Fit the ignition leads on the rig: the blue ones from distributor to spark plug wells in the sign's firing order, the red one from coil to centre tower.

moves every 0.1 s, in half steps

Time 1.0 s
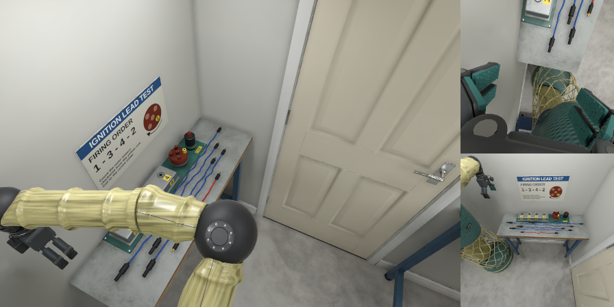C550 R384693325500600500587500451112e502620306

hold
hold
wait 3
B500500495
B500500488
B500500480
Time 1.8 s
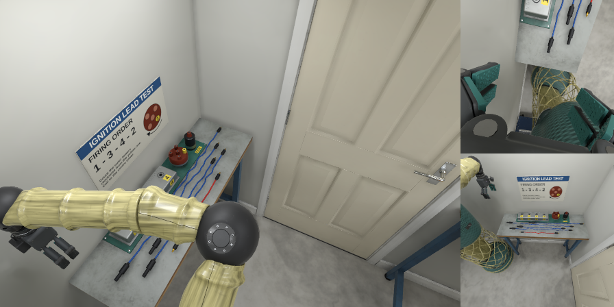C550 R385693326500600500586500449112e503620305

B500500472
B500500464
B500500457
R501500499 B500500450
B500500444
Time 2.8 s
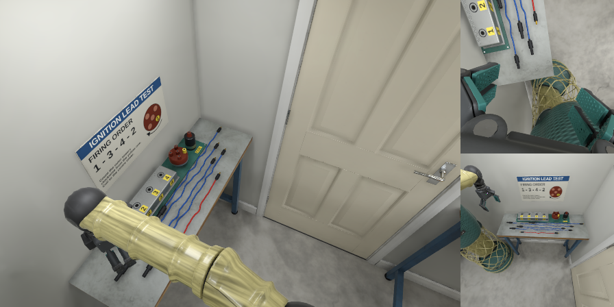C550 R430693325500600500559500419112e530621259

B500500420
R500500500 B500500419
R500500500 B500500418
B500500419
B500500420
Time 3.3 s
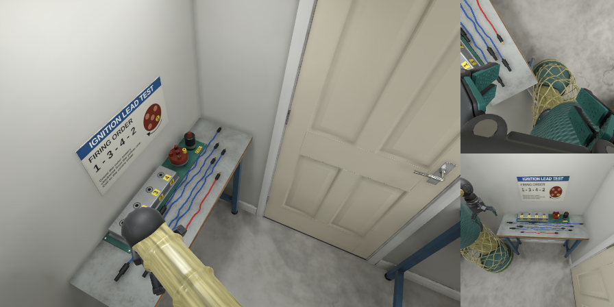C550 R459693314500600500534500406112e536621219

B500500423
B500500425
B500500428
B500500432
B500500437
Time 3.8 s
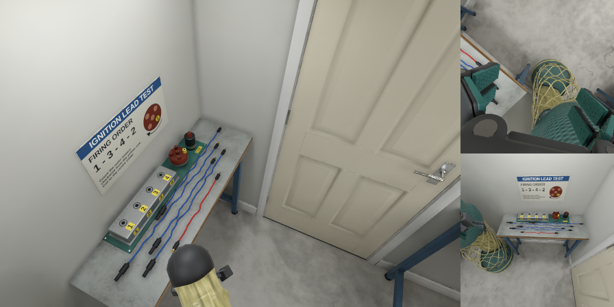C550 R485693295500600500505500400112e531621182

R498500502 B500500443
B500500449
B500500456
B500500463
B500500470
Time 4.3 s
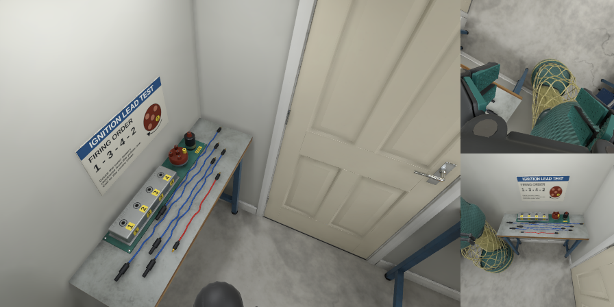C550 R499693277500600500484500401112e523621160

B500500477
R499500503 B500500486
B500500494
B502500501
B508500507
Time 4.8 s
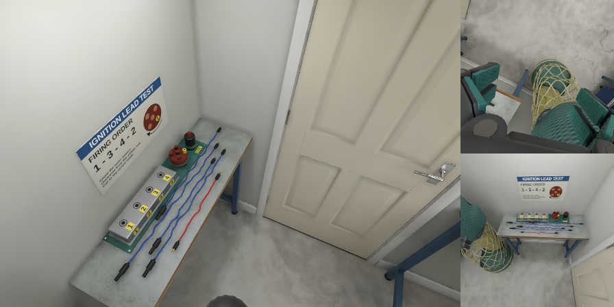C550 R502693273500600500479500402112e520621155

B515500513
B521500519
B527501525
R499500503 B533501530
B538501533
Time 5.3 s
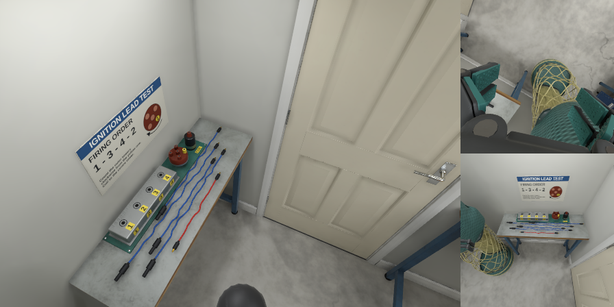C550 R509693278500600500487500401112e537620162

B544502538
B549502543
B554502546
B558503550
B561503554
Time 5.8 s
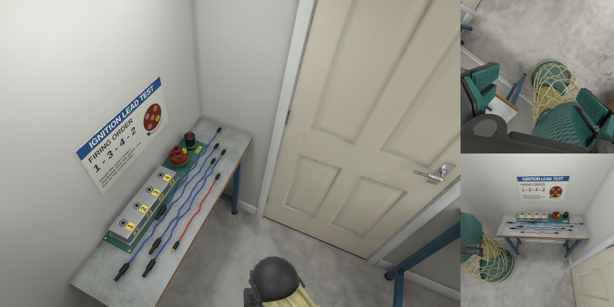C550 R525693291500600500505500400112e573620181

B564503555
B567504557
B568504559
B569504559
R498500502 B569504560
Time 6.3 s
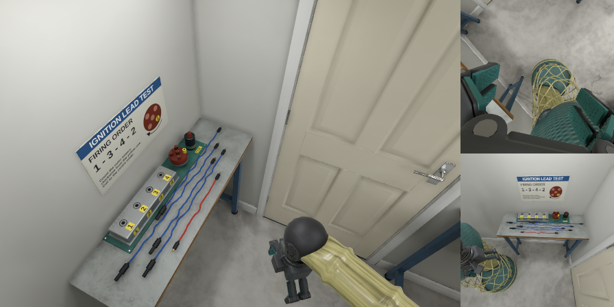C550 R543693312500600500527500404112e614620216

B569504560
B569504559
B567504557
B565504556
B562504554
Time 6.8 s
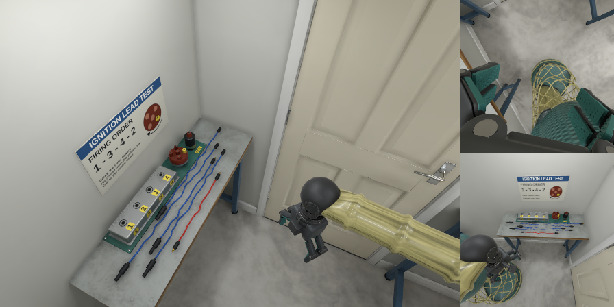C550 R555693337500600500548500413112e646620260

B559503551
B556503546
B551503544
B546502540
B541502534
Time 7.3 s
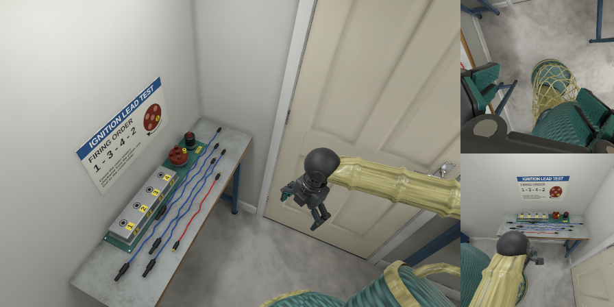C550 R561693359500600500564500423112e664620299

B536502531
B530501525
R500500500 B524501518
B518501514
B511501508
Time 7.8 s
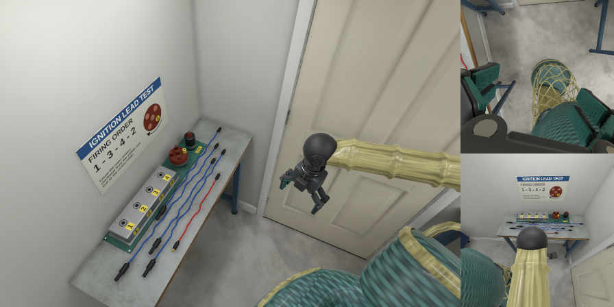C550 R562693370500600500571500429112e671620320

B504501504
B501501505
B501501512
B502501519
B503501525
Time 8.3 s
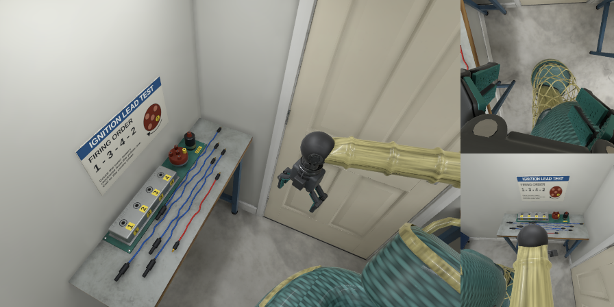C550 R560693371500600500573500431112e670620325

B504501531
B504501537
B505501543
B506501549
B507501554
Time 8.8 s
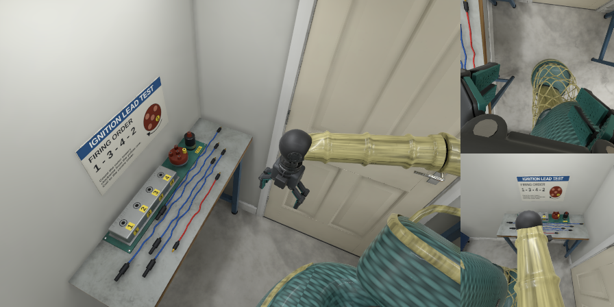C550 R545693373500600500583500444112e661620344

B508501559
R497500500 B509501563
B509501566
B509501571
B509502574
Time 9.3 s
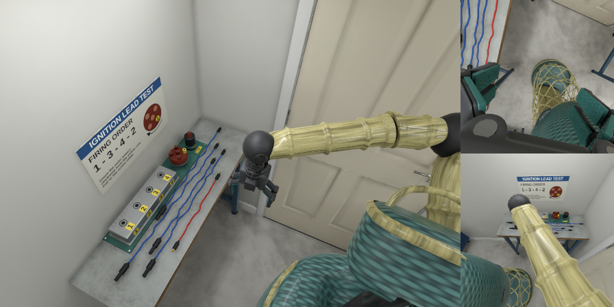C550 R520693370500600500594500466112e640620372

B510502577
B510502579
B510502580
B510502580
B510502581
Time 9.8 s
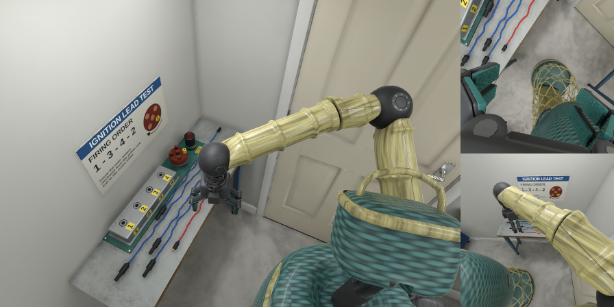C550 R492693358500600500600500497112e605620397

B510502581
B510502580
B510502578
B510502575
B509502573
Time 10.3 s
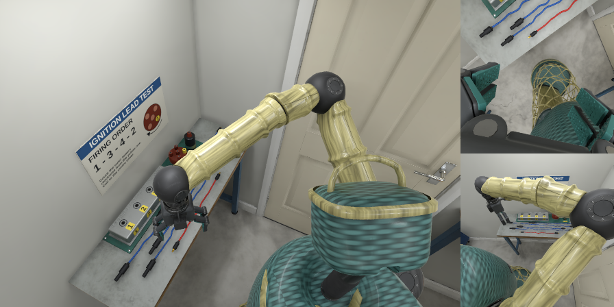C550 R471693341500600500597500525112e565620410

B508502569
B508502565
B507502560
B506502555
B506502550
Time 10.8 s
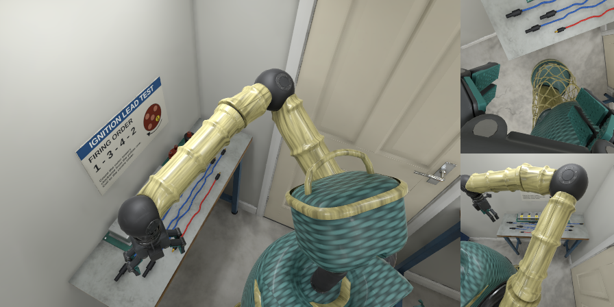C550 R456693319500600500587500550112e532620411

B505502544
B504502538
R502500501 B503502532
B502502526
B501502519
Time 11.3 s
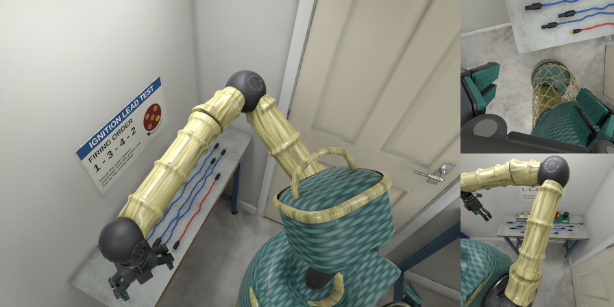C550 R451693307500600500579500561112e514620409

B500502512
R502498501
hold
hold
hold
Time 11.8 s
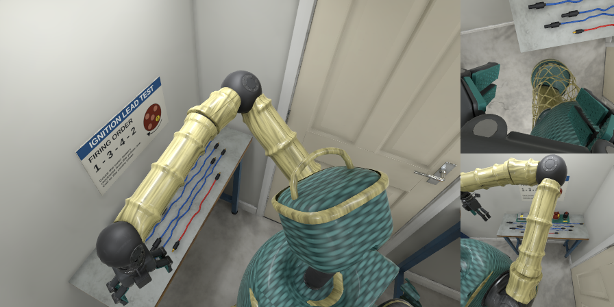C550 R451693306500600500578500563112e511620409

hold
hold
R500500500
hold
hold
R500502512505498499460 B500500500
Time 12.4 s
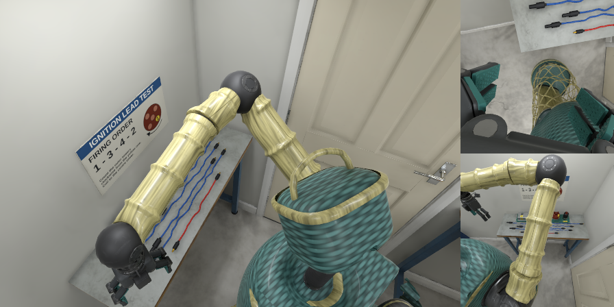C550 R450693305500600500578500563112e511620408

R501506531514496499460
R502514559526494499460
R505520584536492498460
R504524604545488498460
R502526619553484501467
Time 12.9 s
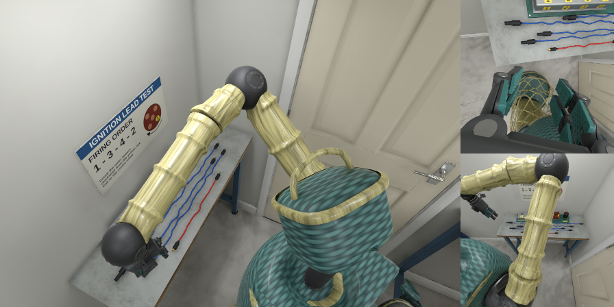C550 R451698324501596527573481566048e515615407

R502526624554482503500
R505526623553482508500
R507528620554480511500
R506528617552478514500
R505528614549476515500
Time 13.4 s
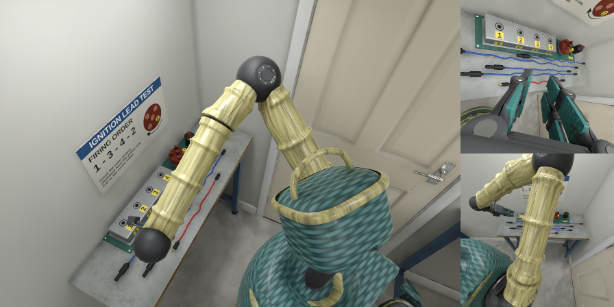C550 R452706358485572568564454562026e523605403

R508528613548472517500
R512530614547470516500
R514532615545470515500
R516536616544470512500e501502505
R520540616541470505500e497512512
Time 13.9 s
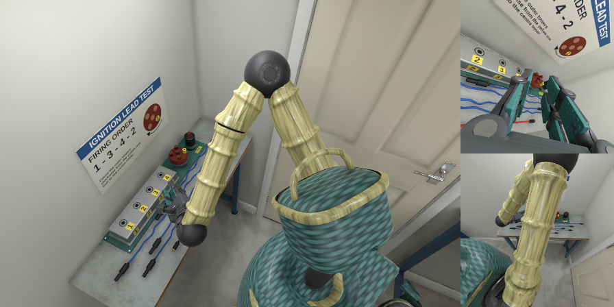C550 R455714390457534584555436554026e526602403

R523542615536472498500e502512517
R526544615531474490500e507512520
R530548615522476478500e523504525
R533550610515476467500e538492527
R535550603506478457500e553480520
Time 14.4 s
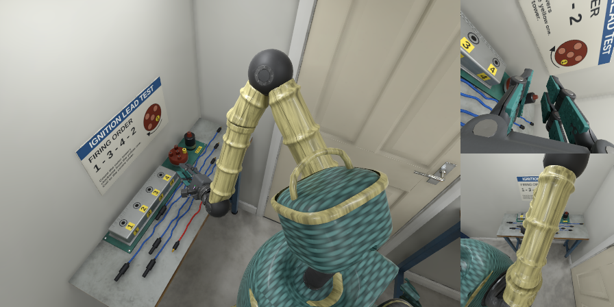C550 R462727421439521577531417547026e531604409

R535548595499480451500e562470508
R533544582493480448500e562462497
R530538568489480447500e553460485
R528536560486480448500e538462474
R525532556484480449500e519466467
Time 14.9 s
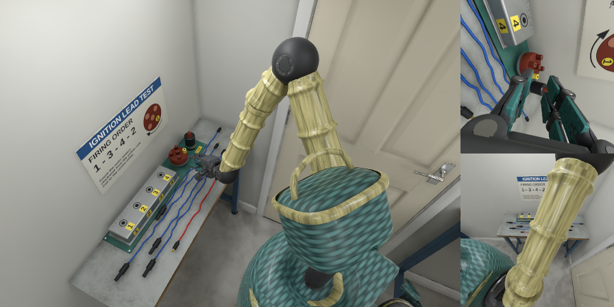C550 R471739443443554562481418553026e545595408

R522532550481480449500e499472462
R521532547479478453500e478482459
R520532544476478454500e462494462
R519530543476478454500e455504469
R519530539475476455500
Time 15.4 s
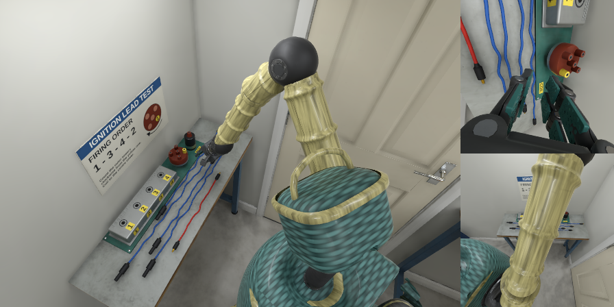C550 R477748457464585538437448558026e540592400

R519532539472474456500
R517534535470474460500
R516534532471476462500
R515532530473478466500
R512530523478482474500
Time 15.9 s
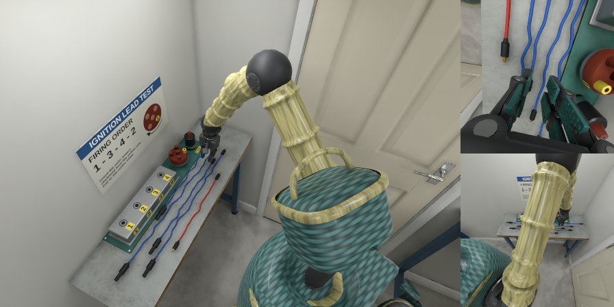C550 R481757467493599507412490547026e527603404

R507538516486488485500
R503544511494494494500
R500534504
R497520501500500500500
hold
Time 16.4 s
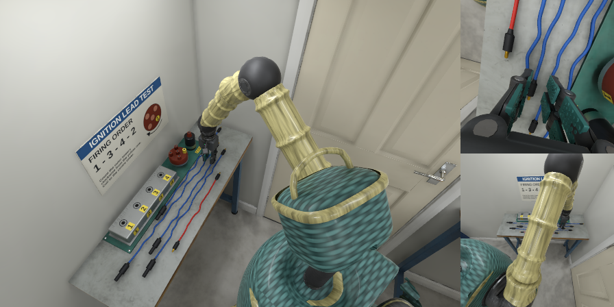C550 R482766470500600500409500542026e523612412

R499502497
hold
hold
R501504503
R501512505
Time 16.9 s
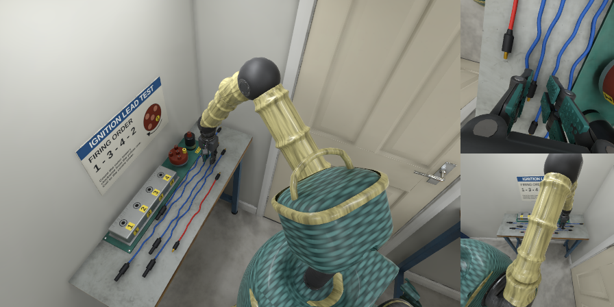C550 R482767470500600500409500542026e523612412

R504520509499502495500
R506524513496502491500
R504526509494500487500
R506526506493500484500
R503524502
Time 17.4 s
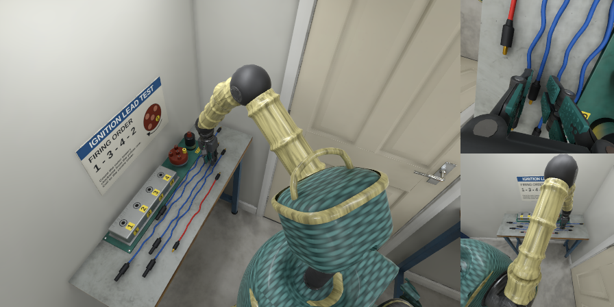C550 R483774472509599495410510543026e517620414

R502522501499500497500
R503516499
R503510499
hold
hold
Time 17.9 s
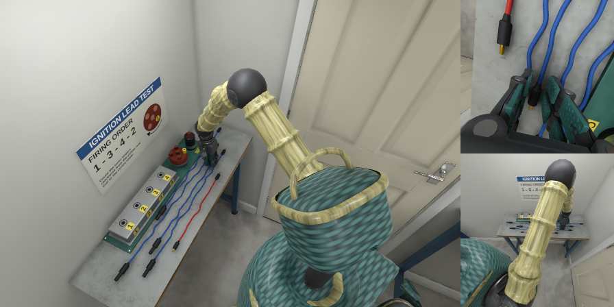C550 R484777472511599495410512543026e516623416

R500500500500500500474
R500500500
hold
hold
hold
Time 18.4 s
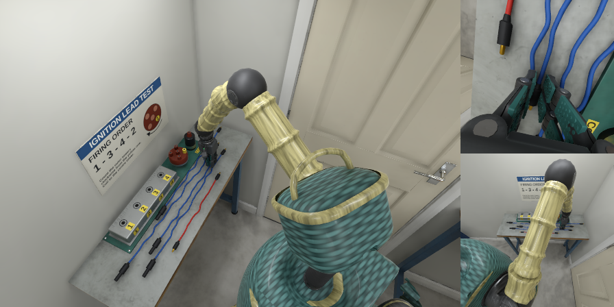C550 R484777472511599495410512543015e516623416

hold
hold
hold
R498484499
R498466499502504501500
R497448498508512509500
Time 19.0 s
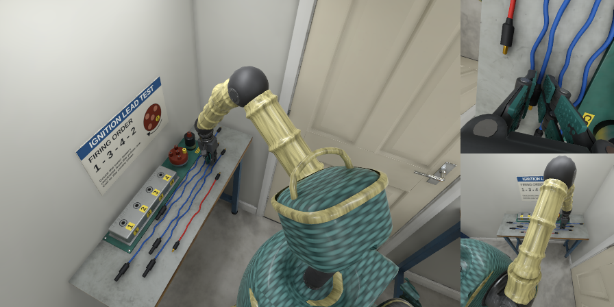C550 R483773472509600496411510545015e517621414

R492442498517522519500
R488444497523532525500e523438456
R484454495525536528500e519444455
R479460492528538532500e519452460
R475464492528538532500
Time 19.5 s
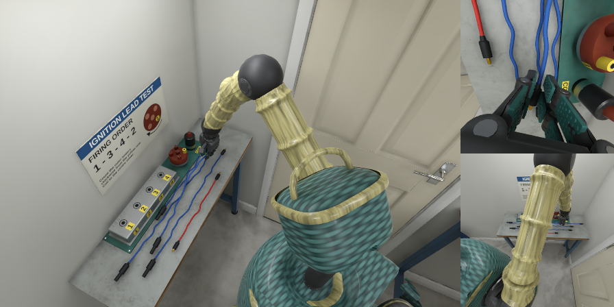C550 R479759471485597520432475569015e523605404

R476468490528538532500
R473472491526538531500
R471474490525538533500
R471476490526538536500
R471478490525538537500
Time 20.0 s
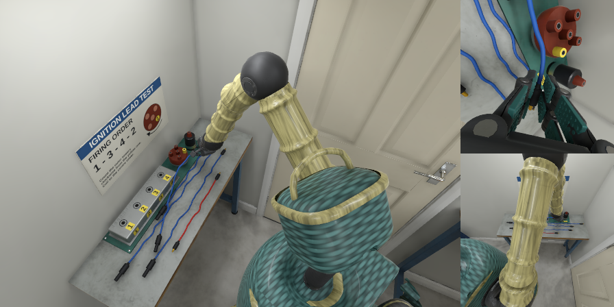C550 R471752469470581551474441577015e524599396

R471480490522536538500
R471480490519534539500
R469480489517532542500
R469480489514530547500
R468482491510526550500
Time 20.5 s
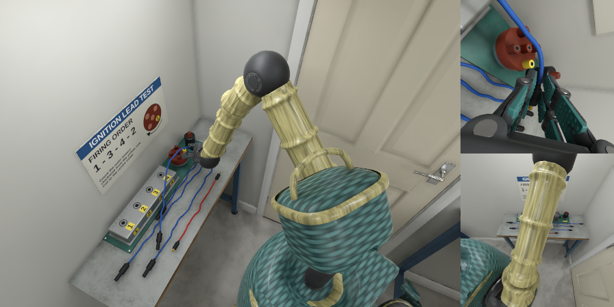C550 R463746466462557573524430567015e526602402

R467484493505520551500
R467486493503514555500e541544584
R465488493499506557500e550552594
R463488497496498558500e553562596
R462490501493490556500
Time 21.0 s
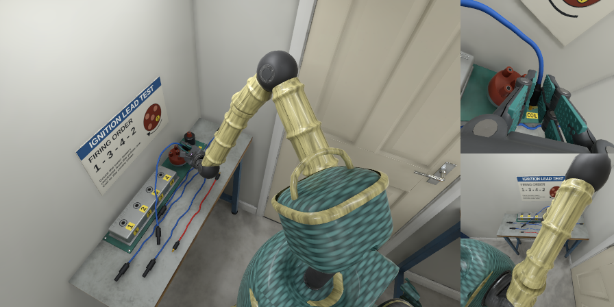C550 R454742464445533577561454564015e537614424

R464496502491484555500
R466498503490478552500
R467502504488474549500
R470504508490472541500
R473506510492472534500
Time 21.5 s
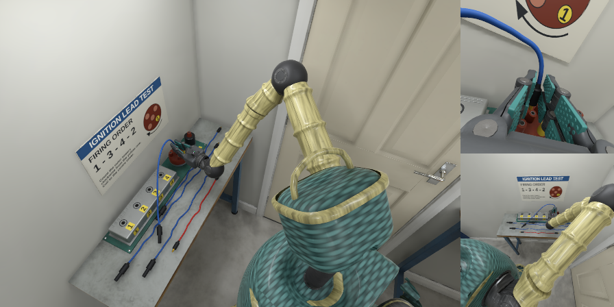C550 R445742465421510561560489580015e553634445

R473508510494476526500
R475510511496482519500
R481510510497486512500
R485508505498490508500
R491502504
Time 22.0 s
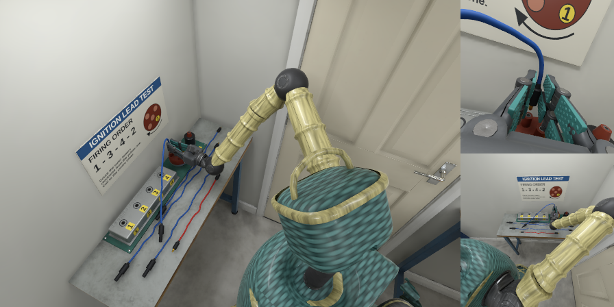C550 R439744468413500549549500587015e558645452

hold
hold
hold
hold
hold
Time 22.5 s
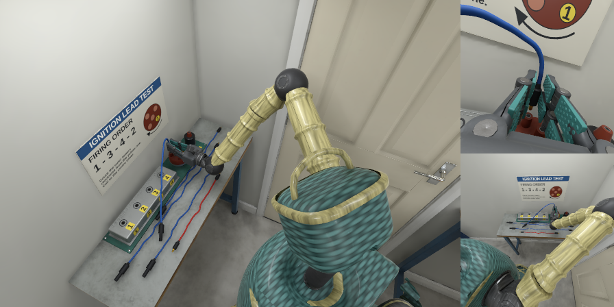C550 R439744468413500549549500587015e558646453

hold
R497504501
R496510502
R495514504499500502500
R495512504
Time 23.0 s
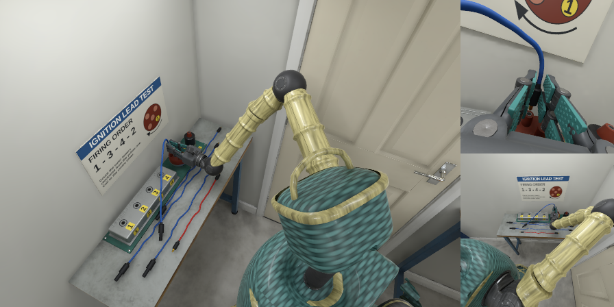C550 R438746469413500549549501587015e557648453

R496512502
R497512501
R499514502
R499514502
R500514500
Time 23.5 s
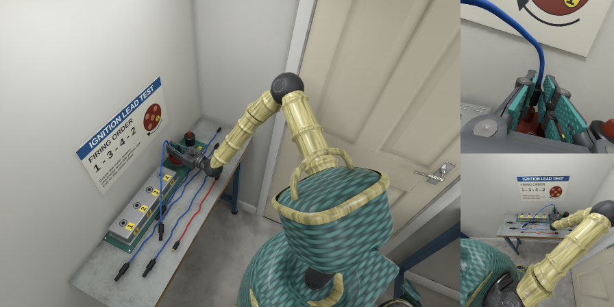C550 R438749469413499549549501587015e555651454

R498522499
R497530501499500497500
R497532501498500496500
R497538501496500495500e493522505
R497538501495500493500e495518504
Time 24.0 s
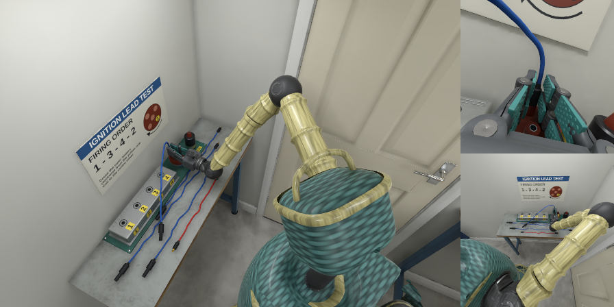C550 R438752469413499550550500587015e554654454

hold
R497536501
R497522501496498495500
R497506501497498498500
R497498501
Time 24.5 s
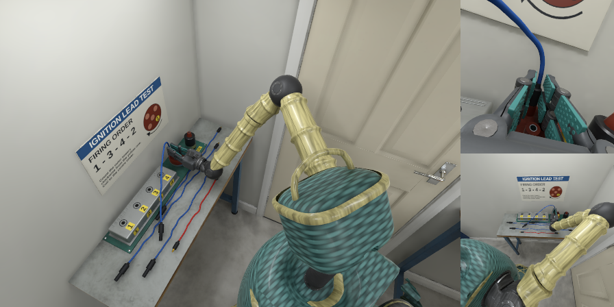C550 R438752469413499549549500587015e555654455

R497494501
R497494501
hold
hold
hold
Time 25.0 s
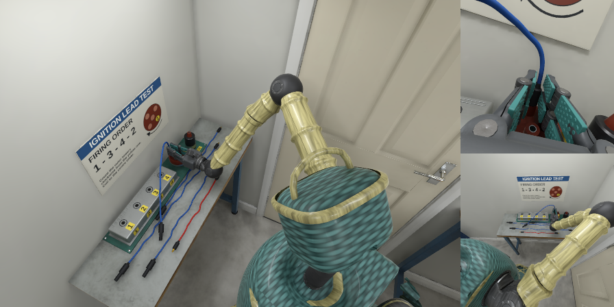C550 R438752469413501549549501587015e555652454

hold
R501498498500500500500
hold
hold
hold
hold
